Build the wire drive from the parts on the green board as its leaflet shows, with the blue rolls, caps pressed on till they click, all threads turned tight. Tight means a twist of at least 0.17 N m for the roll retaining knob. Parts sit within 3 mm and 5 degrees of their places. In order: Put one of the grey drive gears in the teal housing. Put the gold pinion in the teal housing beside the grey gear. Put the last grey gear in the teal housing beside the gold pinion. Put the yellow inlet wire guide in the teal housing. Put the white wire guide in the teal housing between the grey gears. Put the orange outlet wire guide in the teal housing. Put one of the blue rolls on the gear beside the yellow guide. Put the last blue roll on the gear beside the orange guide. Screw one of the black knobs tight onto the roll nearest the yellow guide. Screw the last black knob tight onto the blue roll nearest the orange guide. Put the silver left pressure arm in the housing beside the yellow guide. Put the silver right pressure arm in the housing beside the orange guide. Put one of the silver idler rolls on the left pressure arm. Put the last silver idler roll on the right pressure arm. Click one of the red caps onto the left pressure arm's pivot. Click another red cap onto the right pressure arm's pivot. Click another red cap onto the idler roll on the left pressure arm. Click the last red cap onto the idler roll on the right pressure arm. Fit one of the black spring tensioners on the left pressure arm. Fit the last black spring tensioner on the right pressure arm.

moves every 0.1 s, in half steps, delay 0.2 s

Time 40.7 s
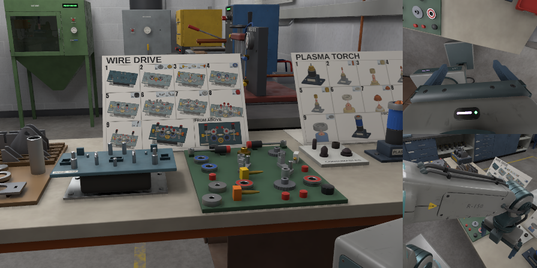C515 R615518443500600501591500542110e620433359

hold
B500500502
B500500508
B500500516
B500500525
B500500533
B500500540
B500500547
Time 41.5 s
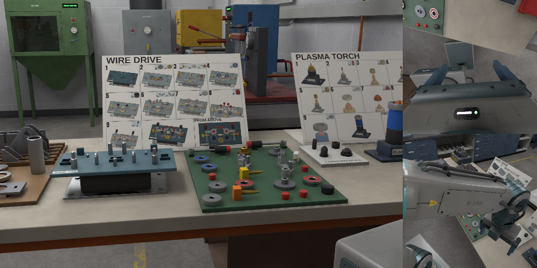C515 R612518444500600501589500546110e619433359

R497500500 B500500553
B499500559
B499500564
B500500570
B500500575
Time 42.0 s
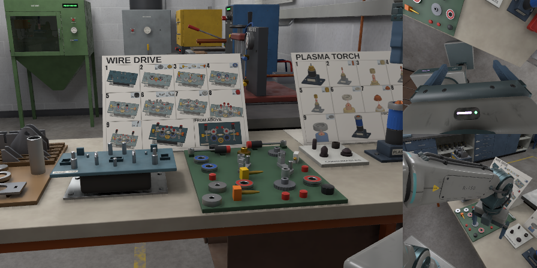C515 R596518443500600501579500561110e618433361

B500500579
B500500582
B500500584
B499500586
B499500587
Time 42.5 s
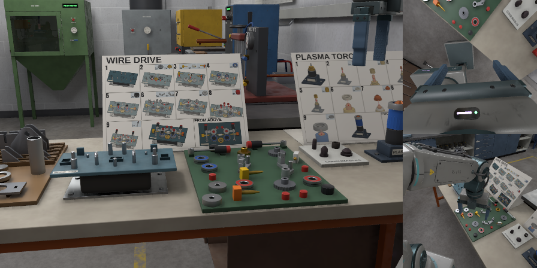C515 R572518436500600501560500580110e616433364

B500500587
B500500586
B500500585
B500500583
B500500580
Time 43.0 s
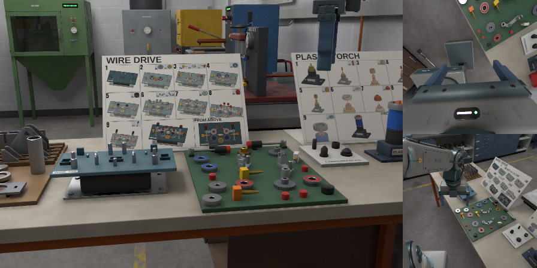C515 R550518422500600500535500594110e612433365

B499500577
B499500572
B500500567
B500500561
B500500555
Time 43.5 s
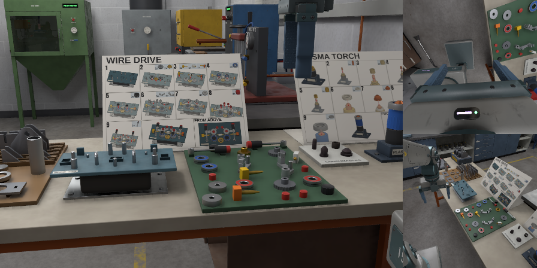C515 R532518401499600500504500600110e609433366

B500500549
B500500542
R499500502 B500500534
B500500526
B500500518
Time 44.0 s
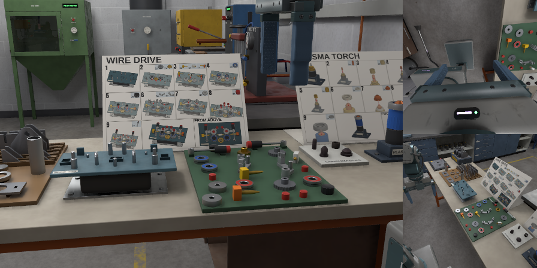C515 R524518385499600500485500599110e606433366

B500500511
R502500501 B502500502
B510500492
B523500480
B537499469
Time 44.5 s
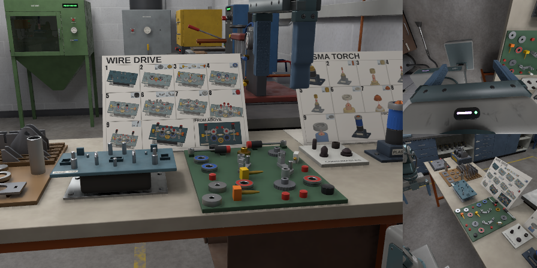C515 R522518380499600500479500598110e605433366

R494502500 B549498460
B558498454
B562497451
R499500502 B563497450
B561497451
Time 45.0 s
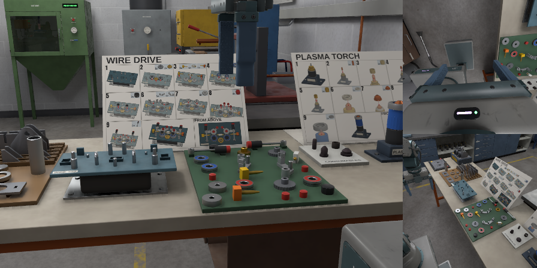C515 R506518386499600500490500599110e587433363

B556498458
R500500500 B547498464
B535499473
B521499484
R502498498 B507500495
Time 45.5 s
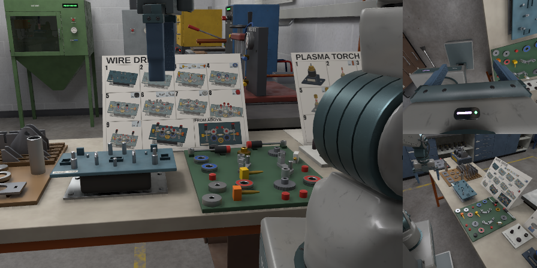C515 R482518399500600500507500600110e559433362

B500500496
B498500489
B498500478
R500502502 B497500468
B497500461
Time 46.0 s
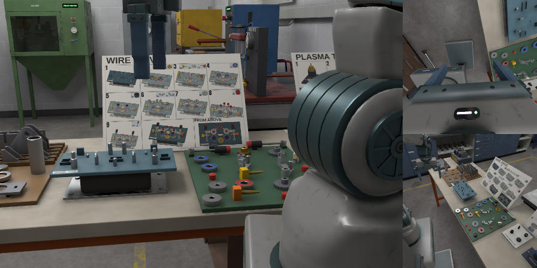C515 R479518402499600500511500599110e554433362

B496500454
B496500448
B495500441
B494500436
B494500430
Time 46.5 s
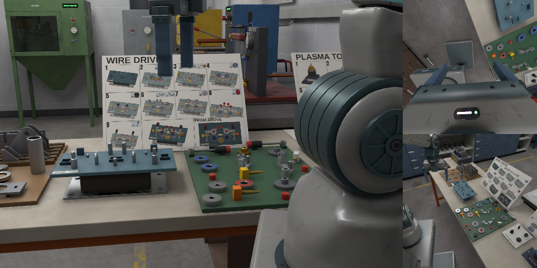C515 R490518412500600500525500597110e558433362

B494500426
B493500421
B493500418
R502498499 B493500415
B493500413
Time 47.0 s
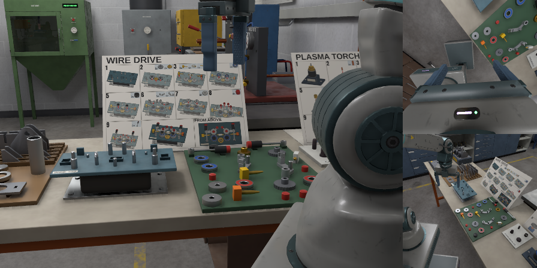C515 R511518425500600501549500587110e564433359

R501500502 B492500412
B492500412
B492500413
B493500414
B493500416
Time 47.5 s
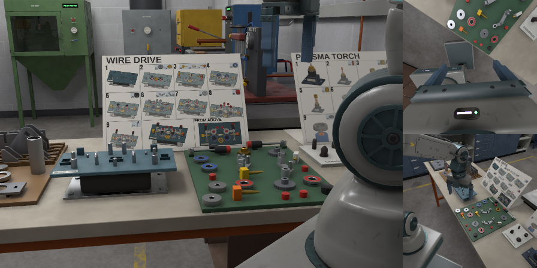C515 R540518434500600501573500568110e570433355

B493500419
B493500423
B494500428
R498500499 B494500434
B494500440
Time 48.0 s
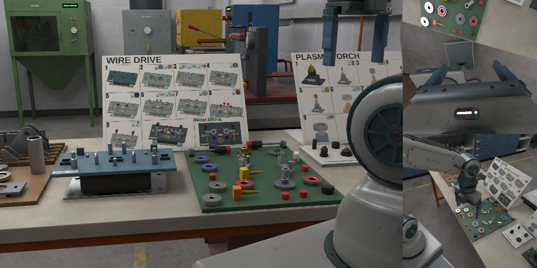C515 R569518433500600501590500544110e574433349

B495500447
B496500453
R499500502 B497500461
B497500469
B498500478
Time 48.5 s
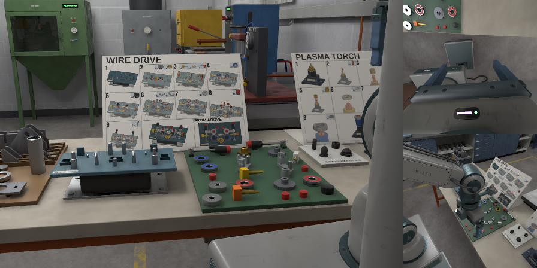C515 R588518427500600501597500524110e576433343

B498500486
R497500501
hold
R500500500
hold
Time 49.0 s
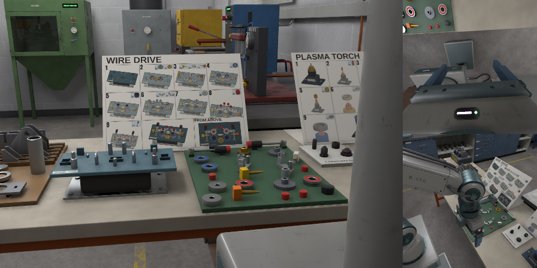C515 R595518424500600501599500517110e576433341

hold
hold
R486510508 B500500500
R471520519500500500460
R454534530500502500460
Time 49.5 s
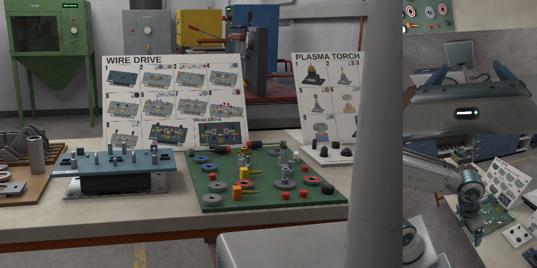C515 R595518424500600501599500517110e576433341

R440544539500502500460
R425556550500502500460
R411564560
R405570564500502500500
R404572561
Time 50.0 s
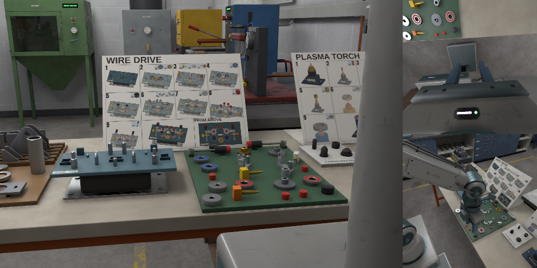C515 R584526431500600500599500516043e569432354

R409578559502502501500
R415584555
R427590549502502501500
R441592542
R456586530
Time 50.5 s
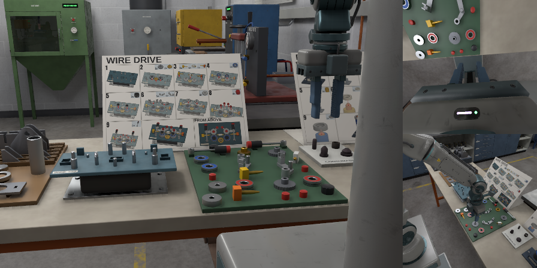C515 R557548448501600500599499514030e549435379

R471576521
R483556511501500503500
R492540505e482520530
R497522503e487512517
R499512502e495506509
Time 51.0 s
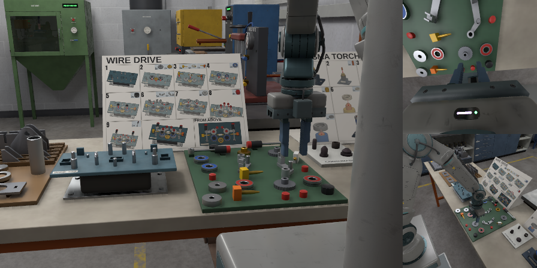C515 R546569455500600500599500513030e538445397

Re501502503
hold
hold
hold
hold
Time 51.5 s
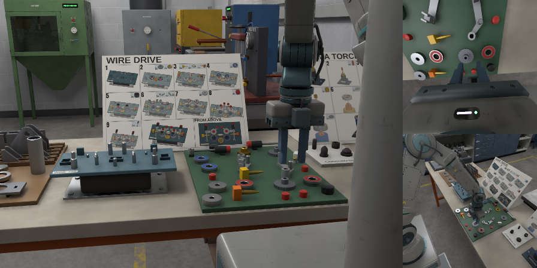C515 R546572456500600500599500513030e536446400

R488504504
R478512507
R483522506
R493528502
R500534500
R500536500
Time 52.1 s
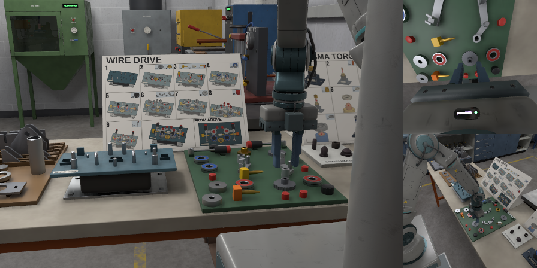C515 R543575457500600500599500513030e534448401

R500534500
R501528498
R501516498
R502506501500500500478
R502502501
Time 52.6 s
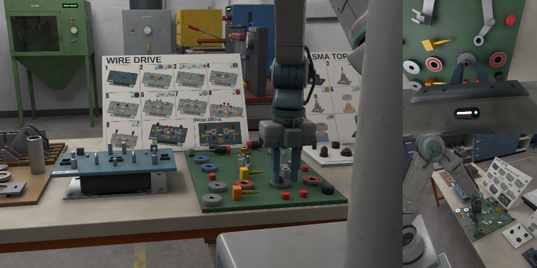C515 R543584457500600500599500513031e534452407

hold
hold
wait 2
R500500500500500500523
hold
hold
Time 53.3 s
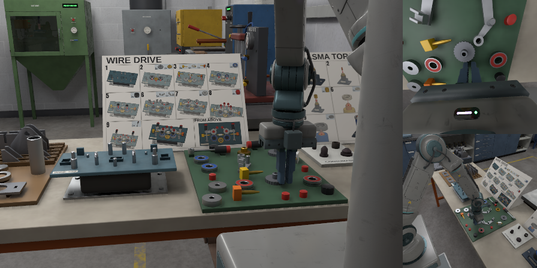C515 R543584457500600500599500513007e534453408

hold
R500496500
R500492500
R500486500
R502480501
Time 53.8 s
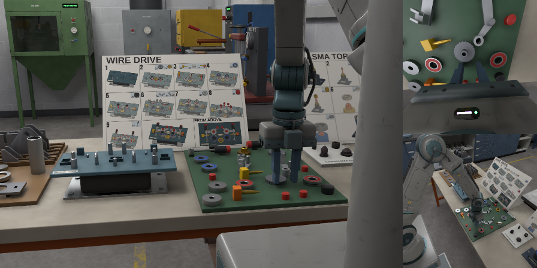C515 R543584457500600500599500513030e534453408

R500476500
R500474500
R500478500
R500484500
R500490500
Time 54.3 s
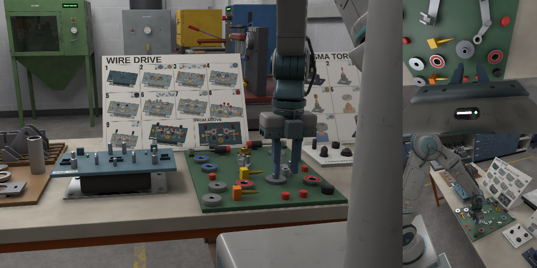C515 R543578457500600500599500513030e534450404

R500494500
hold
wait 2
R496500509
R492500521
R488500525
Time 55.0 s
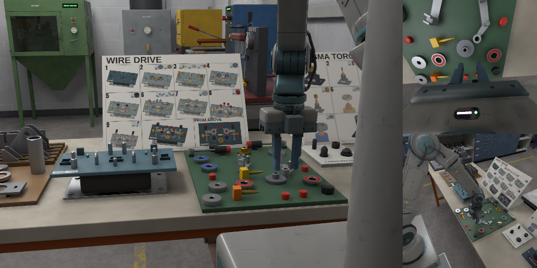C515 R543576457500600500599500513030e534449402

R489500524
R491498524
R491498522
R494500515
R498502506
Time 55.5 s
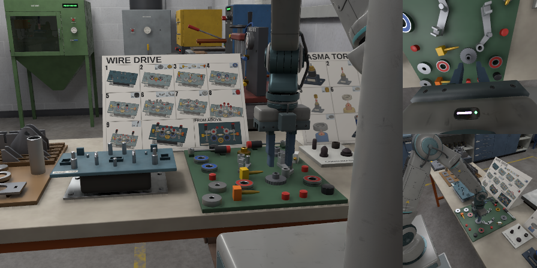C515 R541576462500600500599500513030e533451405

hold
hold
R499510502
R499520502
R499530502
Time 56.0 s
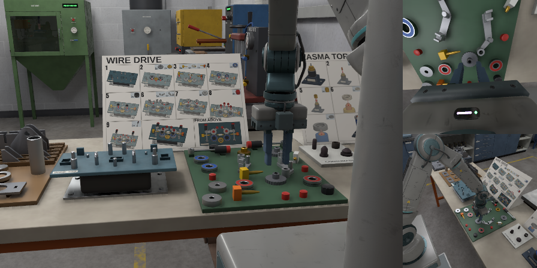C515 R540576465500600500599500513030e532452406

R500532500
R500528500
R500520500
R500510500
R500504500500500500478
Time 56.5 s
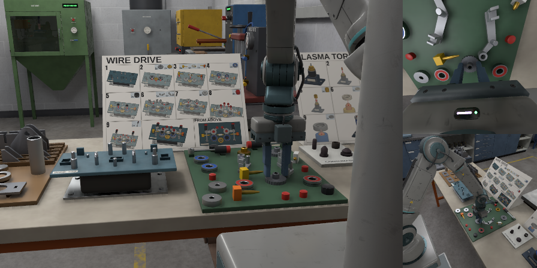C515 R540583465500600500599500513030e531456411

hold
hold
hold
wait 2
R498482499
R496462499
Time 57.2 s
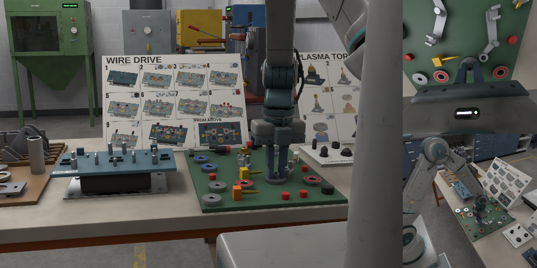C515 R539584465500600500599500513015e531456411

R481448499
R462442498
R437438497e472478451
R419438494
R393450493
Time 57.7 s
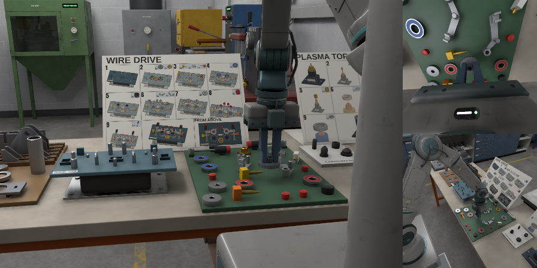C515 R534573465500600500599500513015e531452405

R379464492
R368472492
R366476491500500500500
R366480491
R365482493e442528484
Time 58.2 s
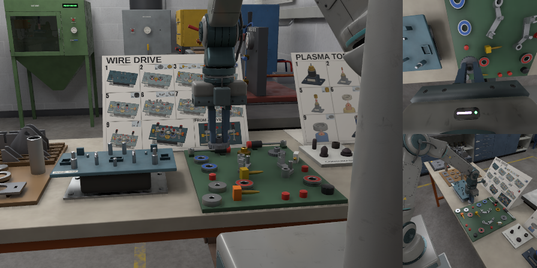C515 R504562463500600500599500513015e520450394

R365484493
R366488491
R368494492
R370500493
R387504493
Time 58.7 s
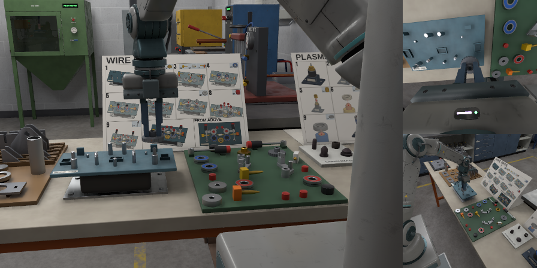C515 R468558460500600500599500513015e506458391

R408504495
R435504496
R454504497
R477504500
R491504501
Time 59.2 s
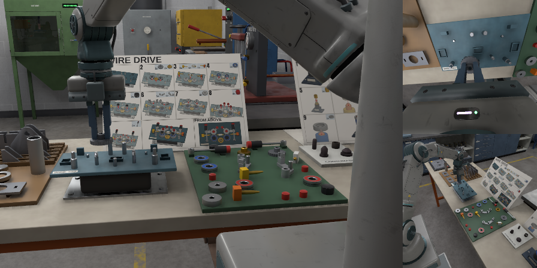C515 R443559459500600500599500513015e494471393

R500502500
hold
hold
hold
hold
R500512500
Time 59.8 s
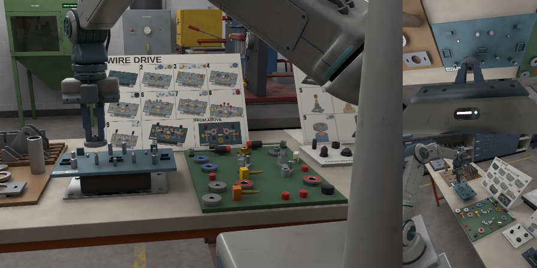C515 R441560459500600500599500513015e493473393

R501522498
R501524498
R501518498e491510496
R500518500
R500518500
R502512501
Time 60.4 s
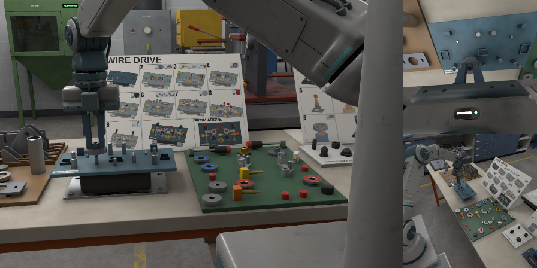C515 R441564458499600500599501513015e491474393

hold
hold
R501512498
R501522498
R500524500
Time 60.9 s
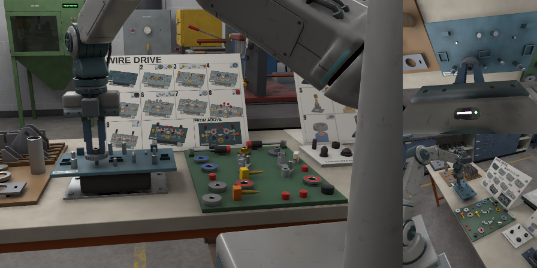C515 R441567458499600500599501513015e490476393

R500514500
R502506501
R502500501
hold
hold
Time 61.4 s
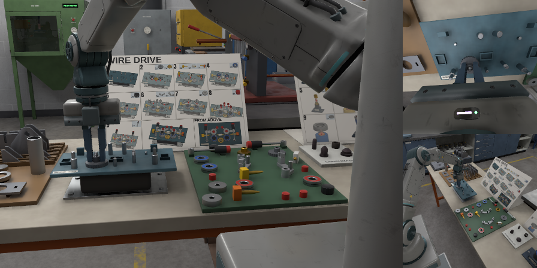C515 R441571458500600500599500513015e490477394

R500500500501500498510
R500500500501500498507
hold
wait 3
R501492498
R501482498
